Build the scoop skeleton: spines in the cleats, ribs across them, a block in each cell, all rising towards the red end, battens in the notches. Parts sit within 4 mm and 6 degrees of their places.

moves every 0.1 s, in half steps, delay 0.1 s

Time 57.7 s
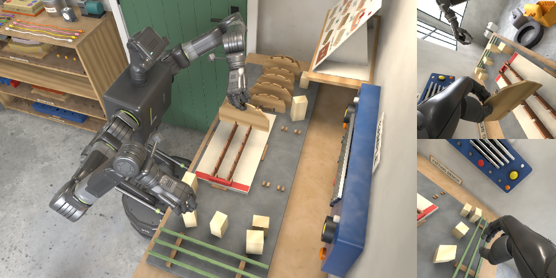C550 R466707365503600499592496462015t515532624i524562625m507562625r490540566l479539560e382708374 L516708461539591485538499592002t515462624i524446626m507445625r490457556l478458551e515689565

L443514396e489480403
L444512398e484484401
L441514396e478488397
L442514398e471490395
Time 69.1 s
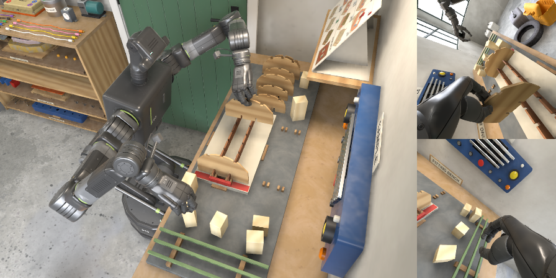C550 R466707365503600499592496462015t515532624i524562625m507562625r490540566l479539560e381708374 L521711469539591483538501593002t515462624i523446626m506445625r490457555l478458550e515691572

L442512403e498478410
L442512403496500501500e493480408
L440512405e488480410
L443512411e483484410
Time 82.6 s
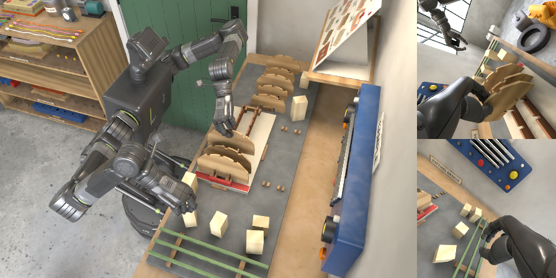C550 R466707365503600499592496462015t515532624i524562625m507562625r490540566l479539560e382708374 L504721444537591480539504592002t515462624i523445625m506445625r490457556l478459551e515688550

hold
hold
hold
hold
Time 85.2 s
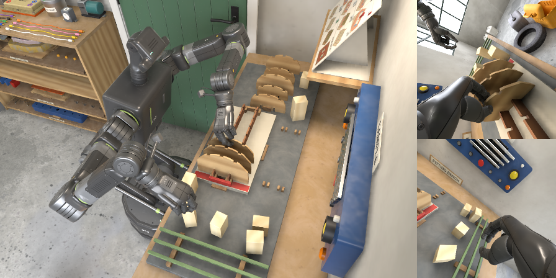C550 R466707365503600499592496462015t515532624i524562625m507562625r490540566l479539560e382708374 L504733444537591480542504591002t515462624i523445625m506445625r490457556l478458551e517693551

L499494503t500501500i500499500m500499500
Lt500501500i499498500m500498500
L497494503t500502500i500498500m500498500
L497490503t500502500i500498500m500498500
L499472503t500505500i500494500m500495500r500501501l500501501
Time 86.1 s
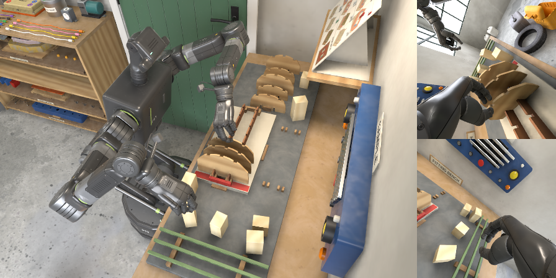C550 R466707365503600499592496462015t515532624i524562625m507562625r490540566l479539560e382708374 L504726446537591480542503591014t515468624i523438625m506438625r490458559l478459554e516691552

L550488592r500501505l500500502e501516584
L555502601r500501503l500500502e500528592
L555508601r500500502e496534592
L554506601r500500501l501501502
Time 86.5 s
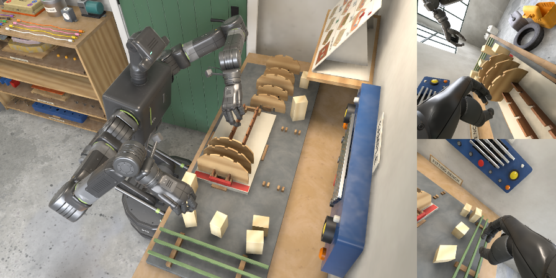C550 R467707366503600499592496462015t515532624i524562625m507562625r490540566l479539560e381708374 L514722461537591480541503591018t515469624i523437625m506436625r490460565l478460558e516693568

L554508601502498499500
L556504602
L556506602e477530576
L556506602502500499500e473528571
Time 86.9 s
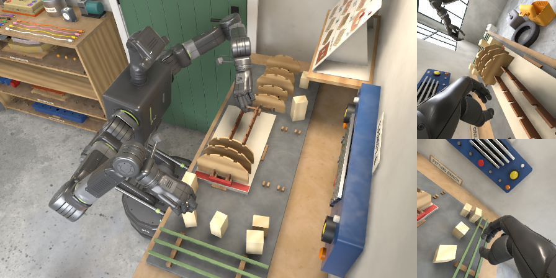C550 R466707365503600499592496462015t515532624i524562625m507562625r490540566l479539560e381708374 L525723481538591481540502591018t515469624i523437625m506436625r490460566l479461560e514701585

L555506601e471524563
L555506601502498499500
L556506602
L556506602502498499500
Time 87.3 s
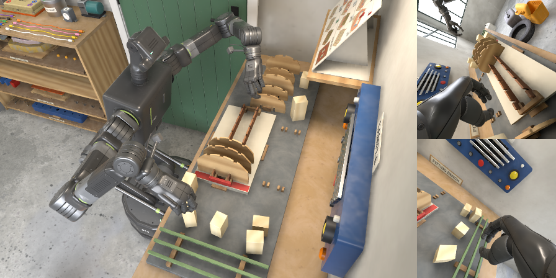C550 R466707366503600499592496462015t515532624i524562625m507562625r490540566l479539560e382708374 L536725500538591482540502592018t515469624i523437625m506436625r490460566l479461560e508706599

L555506601
L555506599502498499500
L555504601e474508532
L552506598
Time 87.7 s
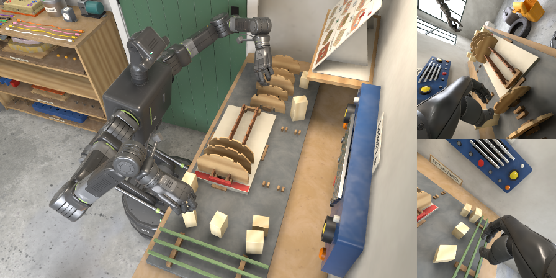C550 R466707366503600499592496462015t515532624i524562625m507562625r490540566l479539560e382708374 L548727520539591483539501592018t515469624i523437625m506436625r490460566l479461560e503712608

L549506590502498499500
L536514568
L523516542
L508512520502500499500
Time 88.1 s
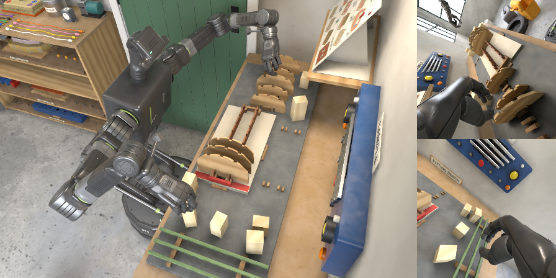C550 R467707366503600499592496462015t515532624i524562625m507562625r490540566l479539560e381708374 L558728537539591483538500592018t515469624i523437625m506436625r490460566l479461560e499713613

L501504508
hold
hold
hold
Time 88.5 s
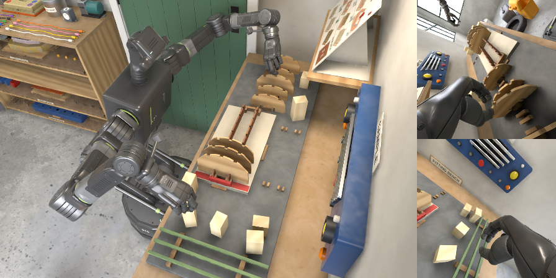C550 R467707366503600499592496462015t515532624i524562625m507562625r490540566l479539560e381708374 L559730540539591484538500592018t515469624i523437625m506436625r490460566l479461560e498714613

hold
hold
L497498497
hold
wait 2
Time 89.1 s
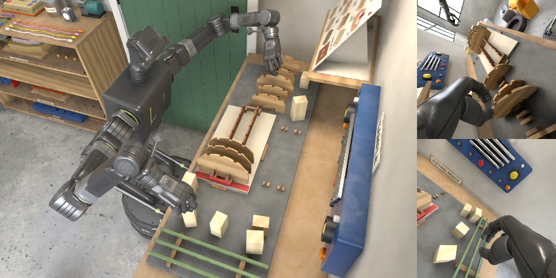C550 R467707366503600499592496462015t515532624i524562625m507562625r490540566l479539560e381708374 L559730539539591484538500592018t515469624i523437625m506436625r490460566l479461560e499714613

L499518503
L499536503t500498500i501502500m500502500
L499548503t501498500i500501500m500501500
L501540502498500501500t501494498i500503499m500503499r500500498l500500498
L499526503t500501500i499500500m501500500r499500500l500500499
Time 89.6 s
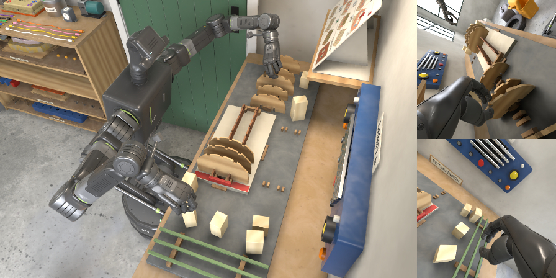C550 R467707366503600499592496462015t515532624i524562625m507562625r490540566l479539560e381708374 L559736539539591484538500592015t515468624i524438625m506438625r490460566l479461560e498716614

Lt500498500i500502500m500502500r500500499
L498498501t500495499i500503499m500503499r500499498l500499498
Lt500501501i501501501m500501501r500500501l500500501
Lt500499501i500503501m500504501
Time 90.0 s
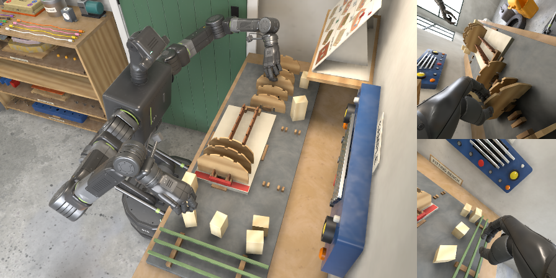C550 R467707366503600499592496462015t515532624i524562625m507562625r490540566l479539560e381708374 L559740539539591484538500592010t515465623i523441625m506440625r490460565l478461558e497717615

Lt500499501
Lt500496501i500506500m500506500
Lt500496500i500506499m500506499
Lt500499500m500504500
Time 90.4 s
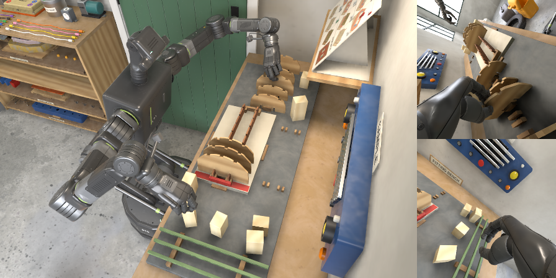C550 R467707366503600499592496462015t515532624i524562625m507562625r490540566l479539560e381708374 L560740539539591484538500592005t515464625i524444626m507444626r490460566l478461560e497717615

Lt500494498i499502499m499502499r500500499l501500499
Lt501489496i499503499m499503498r500500497l501500497
Lt501486495i499504498m499504497
Li499505498m500505497r500500497l501500497
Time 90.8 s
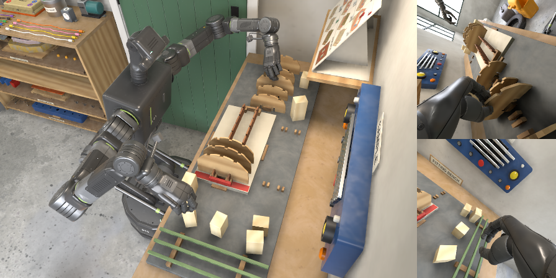C550 R467707366503600499592496462015t515532624i524562625m507562625r490540566l479539560e381708374 L560740539539591484538500592003t515463625i524446626m506445626r490460565l479461558e497717615

L498494501i499507498m500506497r500500497l501499497
L498478501r500500497
L498458501r500500497l500500498
L498442501i498507497r500499497l500500498
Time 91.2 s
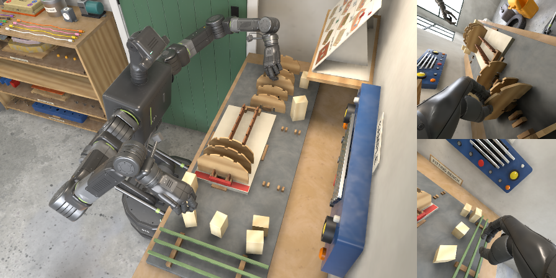C550 R467707366503600499592496462015t515532624i524562625m507562625r490540566l479539560e381708374 L560739539539591484538500592002t515462624i524446626m506445625r490460561l479460555e497717615

L497434497e510474487
L487422484
L475414465i498506498r500499498l500499498
L463424439
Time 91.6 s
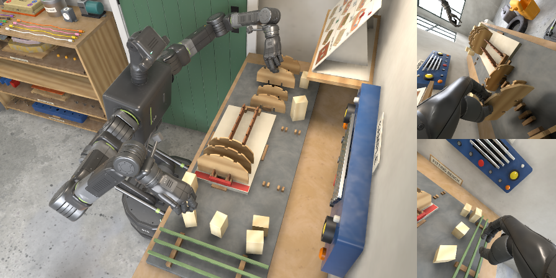C550 R467707366503600499592496462015t515532624i524562625m507562625r490540566l479539560e381708374 L559726538539591483538500592002t515462624i524446625m506445625r490459558l479460553e499713612

L451442421
L443462406498500501500t502488496r499499499l500499499e522474468
L438474400e517472467
L438486398498502501500e522476463
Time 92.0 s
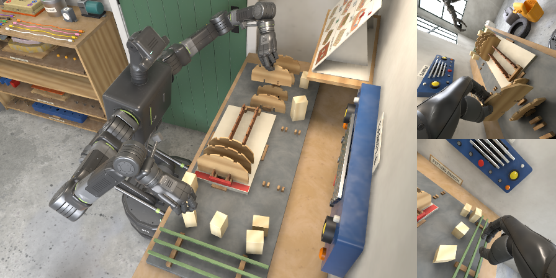C550 R467707366503600499592496462015t515532624i524562625m507562625r490540566l479539560e381708374 L550715524539591484538500592002t515462624i523446626m506445625r490458557l478459551e504707606

L438496400498502501500e523480461
L439502402e522480459
L438508404e522480457
L437512402498502501500e524478447
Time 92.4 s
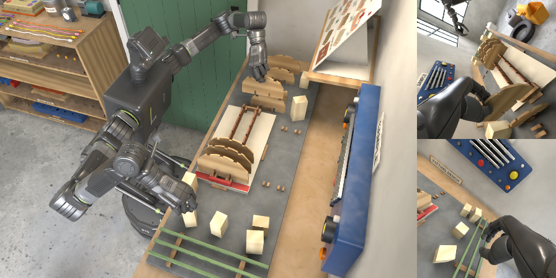C550 R467707366503600499592496462015t515532624i524562625m507562625r490540566l479539560e381708374 L538713504538591482539501592002t515462624i523446626m506445625r490458556l478458551e508702598

L438512400
L438510400496502501500
L439512402
L439510402e517470424
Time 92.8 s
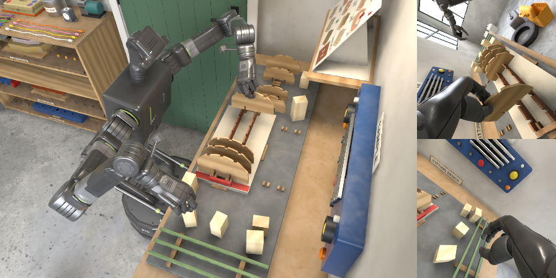C550 R466707366503600499592496462015t515532624i524562625m507562625r490540566l479539560e381708374 L526716484537591482540502592002t515462624i523446626m506445625r490458556l478458551e513698586

L439510402497500499500e512466418
L440510405e509470415
L446512414e507478420
L460520438498502501500e504488440
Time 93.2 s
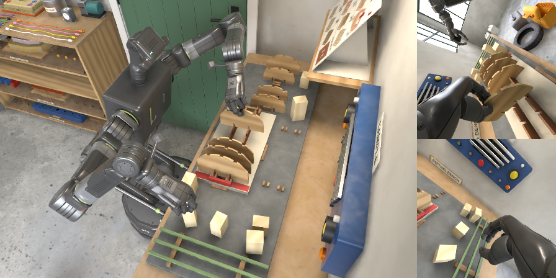C550 R466707365503600499592497462015t515532624i524562625m507562625r490540566l479539560e381708374 L514719464537591481540503592002t515462624i523446626m506445625r490458556l478458551e515692570

L476526467
L490522491498500501500
L497508499
hold
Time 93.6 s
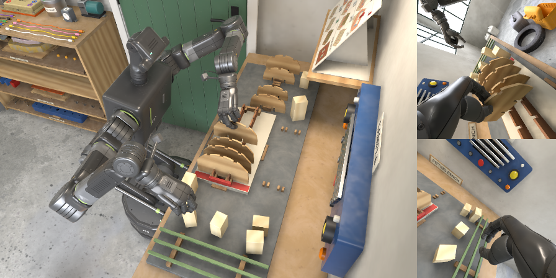C550 R466707365503600499592496462015t515532624i524562625m507562625r490540566l479539560e382708374 L508723455537591480540504591002t515462624i523446626m506445625r490458556l478458551e516691562

hold
hold
hold
hold
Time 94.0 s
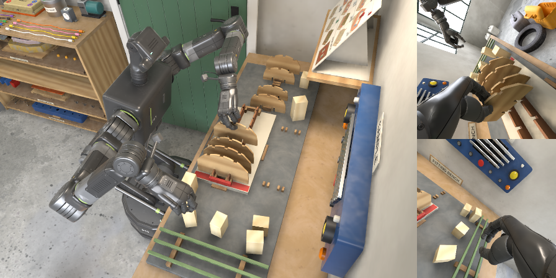C550 R466707365503600499592496462015t515532624i524562625m507562625r490540566l479539560e382708374 L508723455537591480540504591002t515462624i523446626m506445625r490458556l478458551e516691562

L500498506
hold
hold
hold
L499496503499502503500
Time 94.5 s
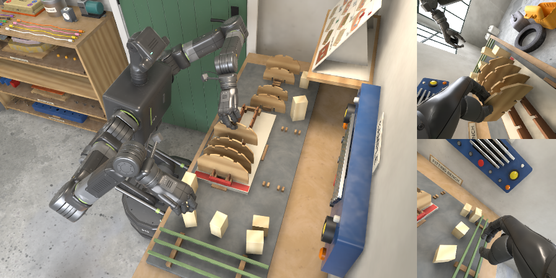C550 R466707366503600499592496462015t515532624i524562625m507562625r490540566l479539560e382708374 L508724455537591480540504592002t515462624i523446626m506445625r490458556l478458551e516691562

L499496503498502505500
L499502503498502505500
L499510503
L499516503
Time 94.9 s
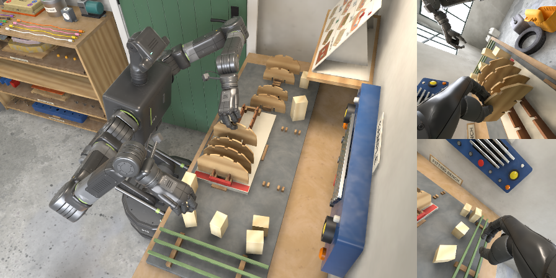C550 R466707366503600499592496462015t515532624i524562625m507562625r490540566l479539560e382708374 L508724455534592479541506591002t515462624i523446626m506445625r490458556l478458551e516692563

L499520503
L499522503
L499524503
L500524504
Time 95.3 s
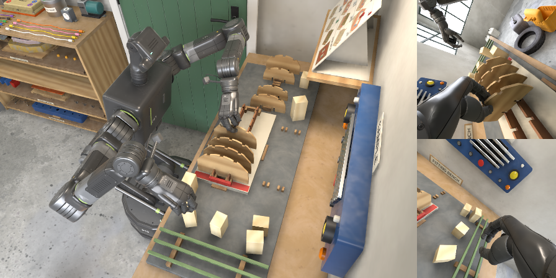C550 R466707365503600499592496462015t515532624i524562625m507562625r490540566l479539560e382708374 L508728455534592479541506591002t515462624i523446626m506445625r490458556l478458551e517694563

L499522503
L499520503
L499520503e501500502
L499516503
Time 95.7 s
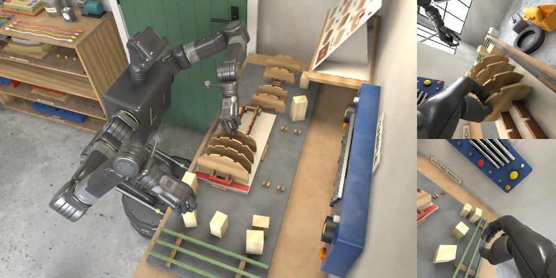C550 R466707366503600499592496462015t515532624i524562625m507562625r490540566l479539560e382708374 L508733455534592478541506591002t515462624i523446626m506445625r490458556l478458551e518697563

L499508503
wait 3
Lt501494498i499504499m500503499
L499496503t501500500i500501500m500501500
Lt500501500i500499500m500499500
L499494503t500501500i500498500m500498500
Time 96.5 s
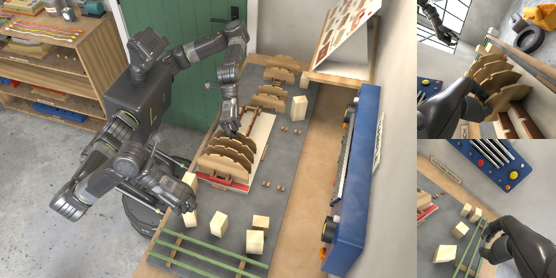C550 R466707365503600499592496462015t515532624i524562625m507562625r490540566l479539560e382708374 L508735455534592478541506591003t515463624i523445626m507445626r490458556l478458551e518697563

L499494503t500501500i500497500m500497500
L499490503t500502500i500497500m500497500
L499472503t500505500i500493500m500494500r500500503l500501503
L501450508t500501500i500498500m500499500r500501504
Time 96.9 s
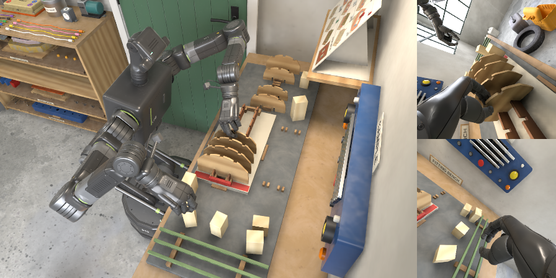C550 R466707366503600499592496462015t515532624i524562625m507562625r490540566l479539560e382708374 L508734455534592478541506591008t515465625i524442626m507442626r490458556l478458551e518696563

L511440528t500503500i500496500m500496500r501503505l501502506
L525446552r500501505l501501503
L541468581502498499500i500498499r500500504
L550490598r500499503l500500502e489524584
